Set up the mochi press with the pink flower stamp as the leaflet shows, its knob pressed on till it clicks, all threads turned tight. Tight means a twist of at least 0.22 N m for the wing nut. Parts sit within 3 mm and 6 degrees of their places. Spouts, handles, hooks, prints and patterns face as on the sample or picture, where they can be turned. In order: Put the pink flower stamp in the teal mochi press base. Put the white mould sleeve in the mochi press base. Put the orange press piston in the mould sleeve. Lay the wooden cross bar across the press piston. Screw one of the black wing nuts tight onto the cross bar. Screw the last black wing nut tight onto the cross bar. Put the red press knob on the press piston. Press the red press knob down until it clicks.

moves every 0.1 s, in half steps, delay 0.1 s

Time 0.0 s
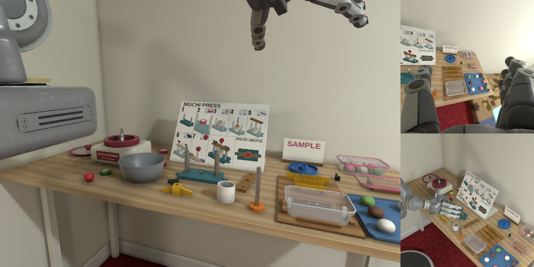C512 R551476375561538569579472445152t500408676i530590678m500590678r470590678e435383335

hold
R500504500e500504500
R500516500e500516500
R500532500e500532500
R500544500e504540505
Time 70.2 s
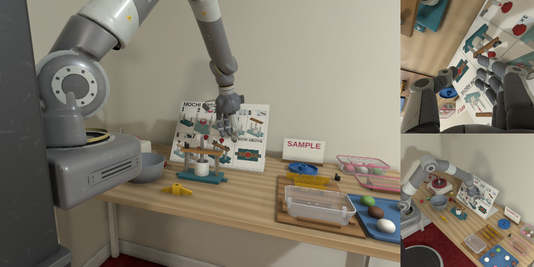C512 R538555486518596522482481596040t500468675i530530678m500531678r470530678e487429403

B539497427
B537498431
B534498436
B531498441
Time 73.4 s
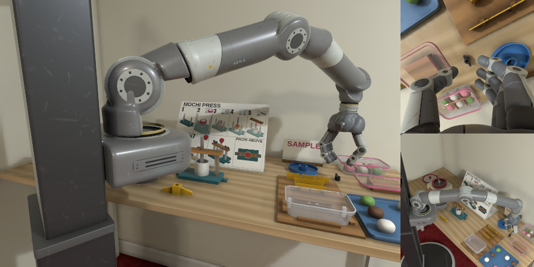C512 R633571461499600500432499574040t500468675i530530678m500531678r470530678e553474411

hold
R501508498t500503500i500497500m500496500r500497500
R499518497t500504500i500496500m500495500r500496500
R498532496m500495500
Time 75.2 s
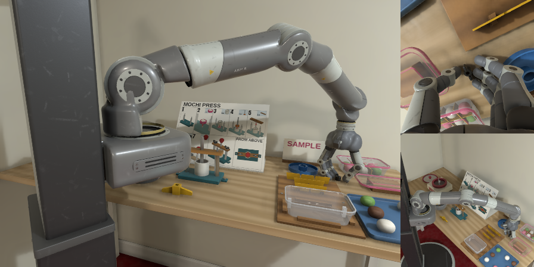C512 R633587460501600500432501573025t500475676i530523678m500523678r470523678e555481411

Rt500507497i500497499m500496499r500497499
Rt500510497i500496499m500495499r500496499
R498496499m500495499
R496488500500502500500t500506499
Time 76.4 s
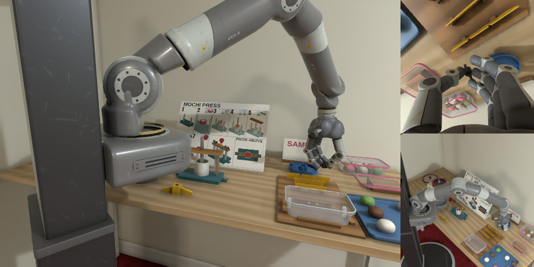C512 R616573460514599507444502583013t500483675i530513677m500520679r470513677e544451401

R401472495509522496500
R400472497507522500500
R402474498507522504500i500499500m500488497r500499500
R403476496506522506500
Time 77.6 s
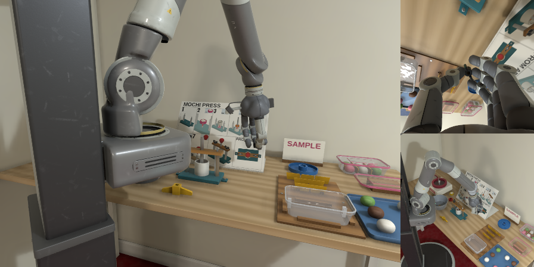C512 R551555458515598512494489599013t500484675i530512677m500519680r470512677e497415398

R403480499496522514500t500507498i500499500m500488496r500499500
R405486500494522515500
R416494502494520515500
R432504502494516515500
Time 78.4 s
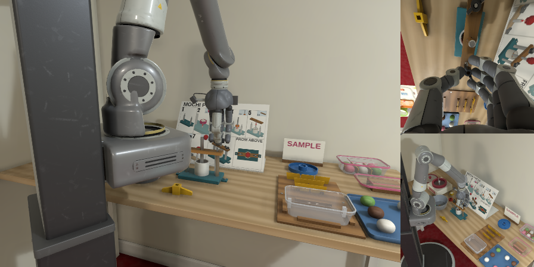C512 R518553458502600504523496597012t500484676i530511676m500519679r470511677e482411397

hold
hold
hold
hold
R500500500502500501500
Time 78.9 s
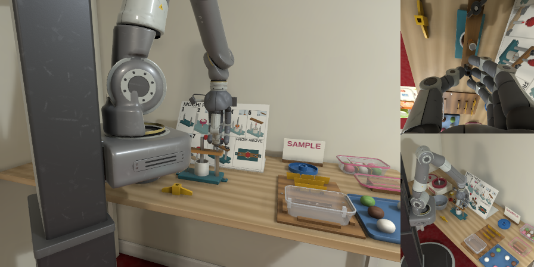C512 R517553458501600503523496597012t500484676i530511676m500519679r470511677e482411398

R498502499505500499500
R498506496508500498500
R498508496
R499510497
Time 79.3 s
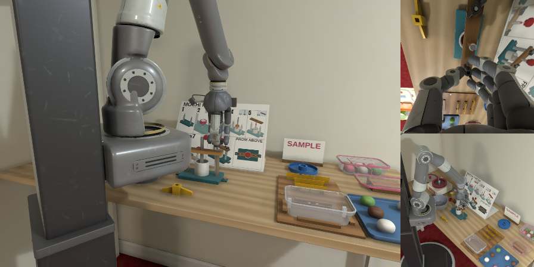C512 R517554457502600507523493597012t500484676i530511676m500519679r470511677e481411397

R502510501
R500510500
R500510500
R500510500
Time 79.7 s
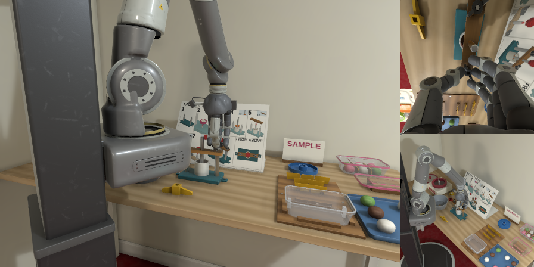C512 R517556457502600507523492597012t500484676i530511676m500519679r470511677e483411398

R500508500
R500504500
hold
hold
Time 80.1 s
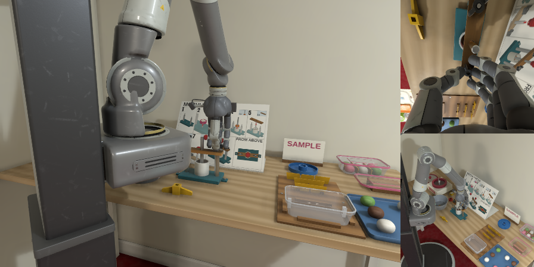C512 R517558457502600508523492597012t500483676i530511676m500519679r470511677e484412398

R501500505t500504499m500493498
R504498509t500501500m500499500
R506498513497500501500t500499500i500502500m500502500r500502500
R507498516495500501500t500499499i500503500m500504500r500503500
R508496518492500502500t500499499i500505500m500505500r500505500
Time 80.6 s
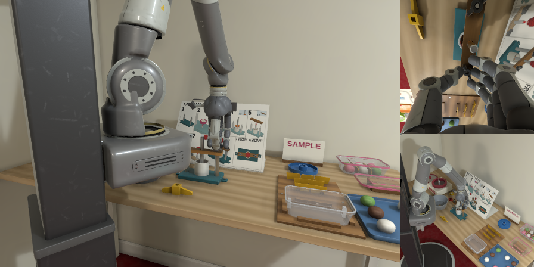C512 R517557458502600506524493597015t500480677i530511677m500518679r470511677e485412399

R507496520489500503500t500497499i500508501m500507500r500509501
R488498528t500491498i500516501m500512499r500516501
R471500541t500493497m500508499r500515501
R483498553t500496497i500511501
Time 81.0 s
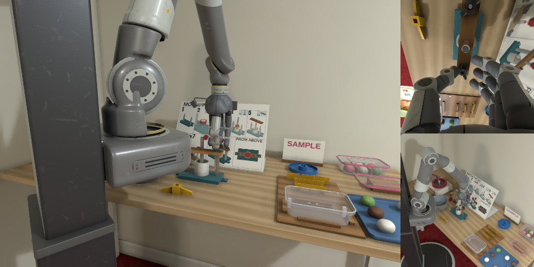C512 R517557461500600500524500597035t500468678i530519677m500526679r470519677e489414402

R514498555t500500497
R544500532t500502498
R558502504t500504498r500501500
R553500468t500503500
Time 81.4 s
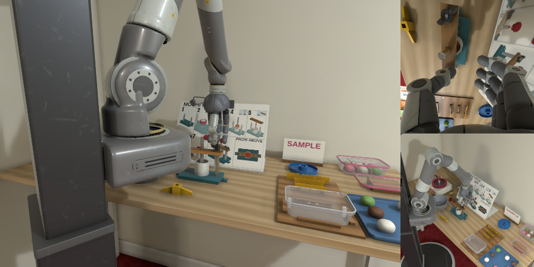C512 R517557471499600500524500597043t500464674i530530678m500531678r470530678e494416407

R525500445500498500500
R487500446t500500502
R458502461t500498502
R446502494t500496502
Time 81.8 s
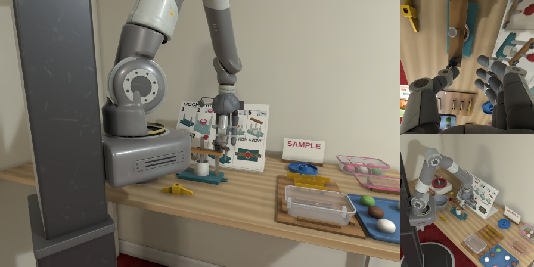C512 R523557463500600500523500597037t500470674i530530678m500531678r470530678e493415403

R445502526t500496502
R475502550
R509502556t500501501
R539502537t500503500
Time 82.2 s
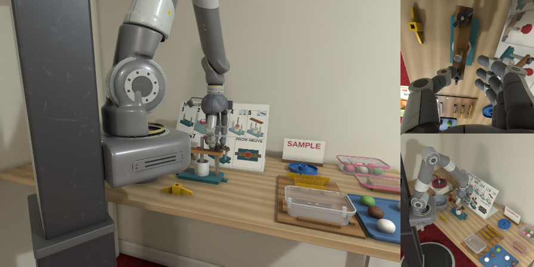C512 R514557466500600500523500597044t500464676i530530678m500531678r470530678e490414405

R556500512t500504500
R555500474t500503500
R532500449
R494500446
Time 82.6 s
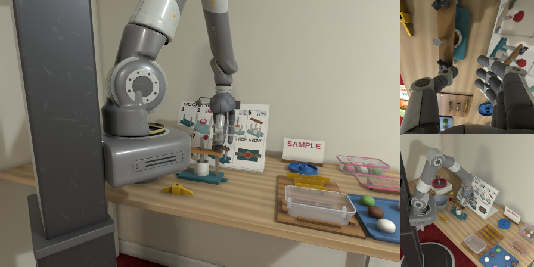C512 R523557469499600500524501597039t500469676i530530678m500531678r470530678e496416407

R462502457t500498500
R445502487t500496500
R442502520t500495500
R467502548e515508518
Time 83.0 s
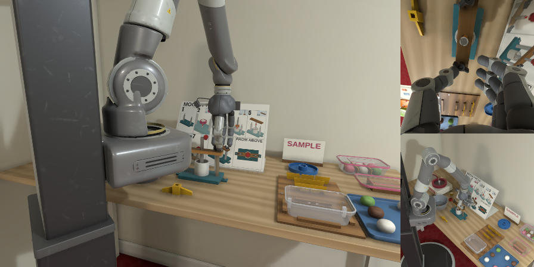C512 R519557461500600500523500597040t500468676i530530678m500531678r470530678e490414403

R502502557
R534500541
R554500518t500504499
R555502481t500503500
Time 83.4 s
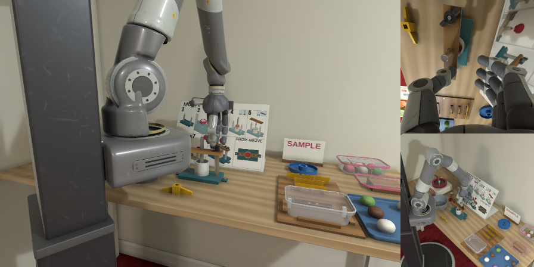C512 R516557471500600499524501597043t500465676i530530678m500531678r470530678e495416407

R537500452t500502500
R500500444
R467500453t500498501
R448502481t500496501
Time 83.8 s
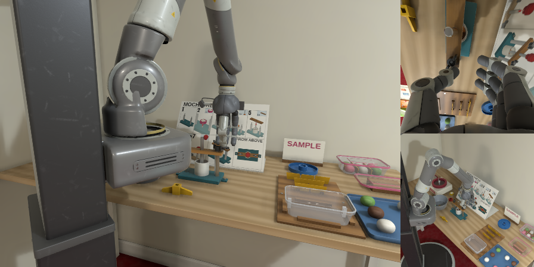C512 R524557464500600500523500597037t500471675i530530678m500531678r470530678e495415404

R442502512t500495502
R463504543t500497501
R495502557
R529500545t500502500
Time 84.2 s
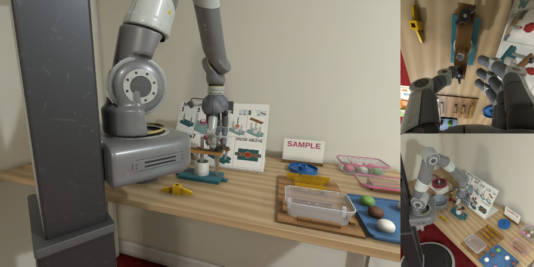C512 R514557465500600500523500597043t500464677i530530678m500531678r470530678e491414404

R551500523t500504499
R558500488t500504499
R544502456
R506500446
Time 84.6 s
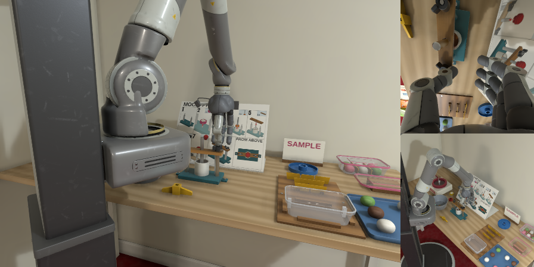C512 R522558470500600499524501597039t500468676i530530678m500531678r470530678e497417407

R473500452
R453502477t500497501
R447502504t500496501
R461502515t500497501
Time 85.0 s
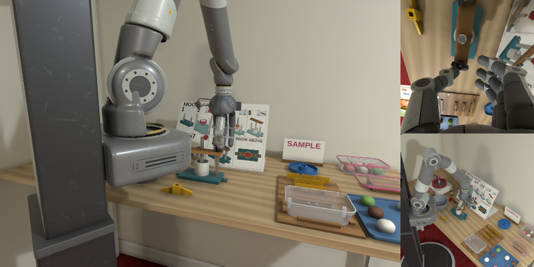C512 R520557461500600500523500597039t500469675i530530678m500531678r470530678e491414402

hold
hold
Rt500502499
hold
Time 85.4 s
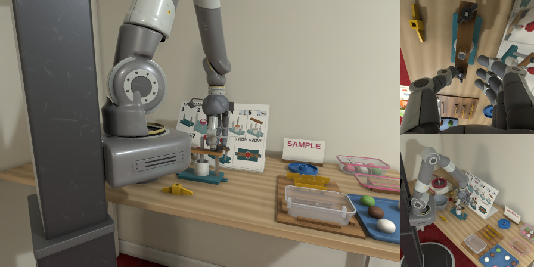C512 R515558463500600500523500597043t500465676i530530678m500531678r470530678e490414403

Rt500503499
R498500503
R496500507
R494500510t500504499
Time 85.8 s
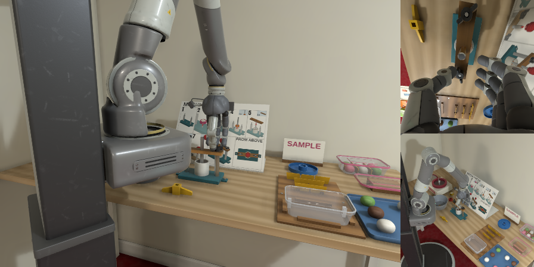C512 R515558463500600500523500597043t500465676i530530678m500531678r470530678e490414403

R495500513
R496500514t500505499
R501500514t500506499
R504500514
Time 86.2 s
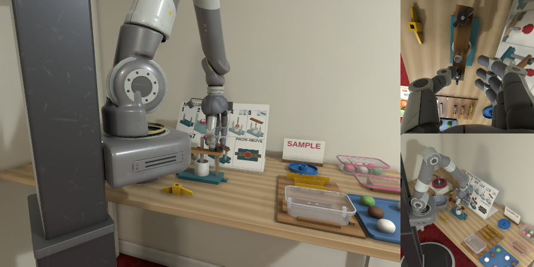C512 R514558465500600500523500597043t500464676i530530678m500531678r470530678e491414404

R507500516t500508499
R509500517
R512500516t500511498
R513500517
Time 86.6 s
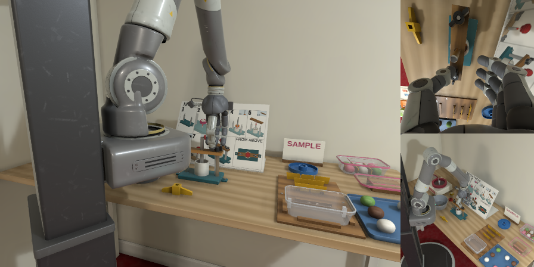C512 R515558466499600499524501597046t500462677i530530678m500531678r470530678e492415405

R516500516t500515497
R519500518t500516497
R521500519t500518496
R525500521t500520496
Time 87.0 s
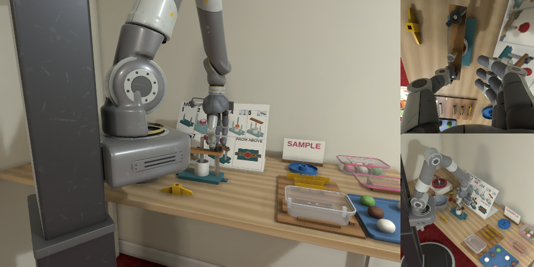C512 R515558467499600498525502597048t500459677i530530678m500531678r470530678e493416406

R526502522t500523495
R528500523t500525494
R503502502500500500500t500527494
Rt500529493
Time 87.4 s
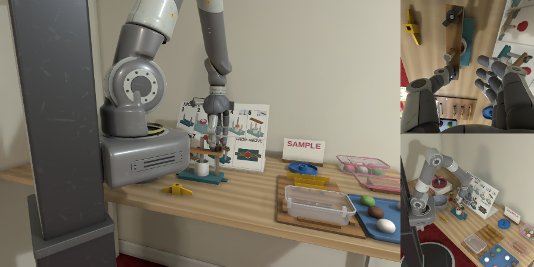C512 R516558468498600498526503596051t500457677i530530678m500531678r470530678e495416407

Rt500528493
Rt500525493
hold
Rt500524492
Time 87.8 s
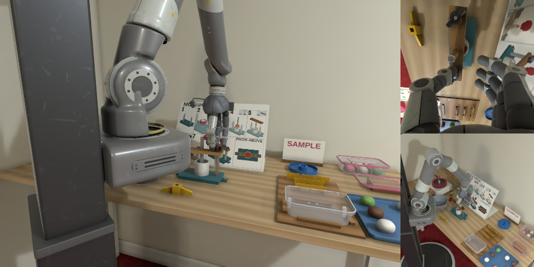C512 R515558466497600497527504596042t500466676i530530678m500531678r470530678e494416407

R507498516t500521493i500504500m500503500r500504500
R495498509t500516494i500508500m500507500r500508500
R482496499t500514494
R483490497t500511495
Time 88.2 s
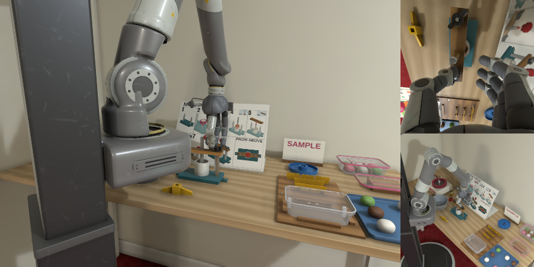C512 R514558466498600498527503596042t500470675i530535678m500535678r470535678e493415406

R491486499500496500500t500505497
R489480496500494500500t500496501
R476474493500490500500t500486504
R453470489499482502500t500484504
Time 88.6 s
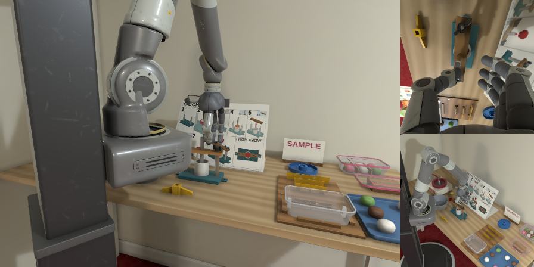C512 R510554465498600498523502597038t500476672i530538678m500538678r470538678e488414404

R434472487499474502500t500486503
R418480489497468501500
R403486492496464502500
R397494498496462502500
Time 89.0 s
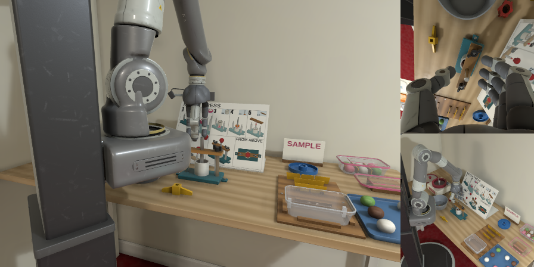C512 R494549463499600497502503600053t500461675i530538678m500538678r470538678e476411399

R397500502498462503500
R396502504498462503500
R396504504498464503500
R396508504499464506500
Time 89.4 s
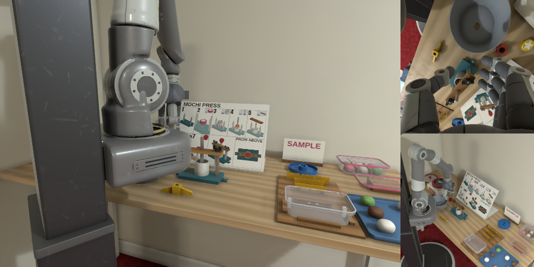C512 R471549463499600494473505596054t500460675i530538678m500538678r470538678e469410397

R398510501499464506500
R397510498499464506500
R395512494499464506500
R396514492500466507500
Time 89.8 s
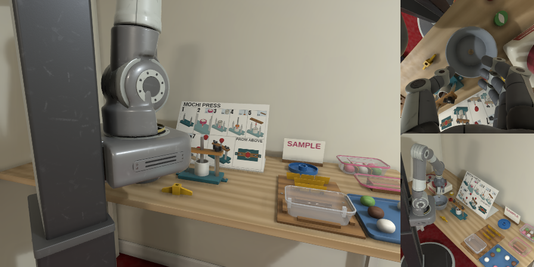C512 R448551463498600493447505585054t500460675i530538678m500538678r470538678e470410401

R397516491500466507500
R399518487498466508500
R400520486494464510500
R404526486493466512500
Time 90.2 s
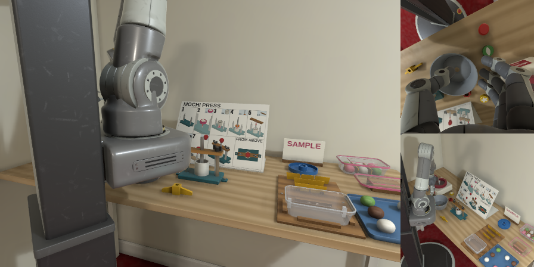C512 R425554460496599490426504568054t500460675i530538678m500538678r470538678e473413413

R408532483493470512500
R422536482493476512500
R441538486494480510500
R464534491496488507500
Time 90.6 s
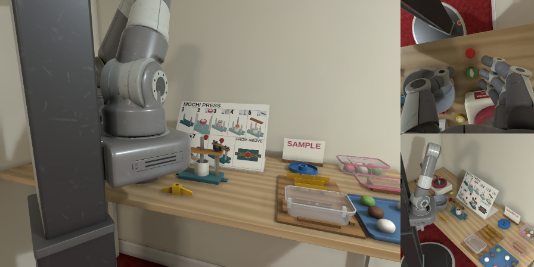C512 R406562456491598483413501550054t500460675i530538678m500538678r470538678e473421432

R479526492498494503500
R491514495
hold
hold
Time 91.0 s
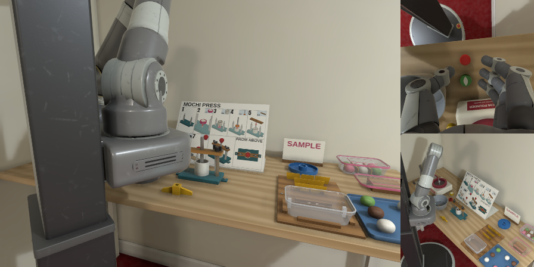C512 R402567455490598481411500546054t500460675i530538678m500538678r470538678e470426441

hold
R499508497
R501518494502498501500
R502534489503498499500
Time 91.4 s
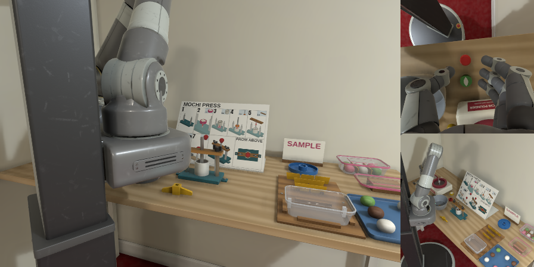C512 R402568454490598481411500545054t500460675i530538678m500538678r470538678e470427441

R499546486503498499500
R499554486503498499500
R499554486
R499542490
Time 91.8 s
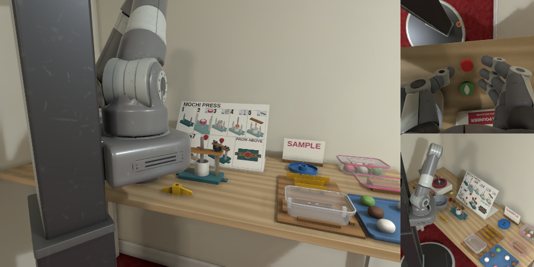C512 R402579452491598482410499544054t500460675i530538678m500538678r470538678e466430446

R499530495
R499518497
R499510497
hold
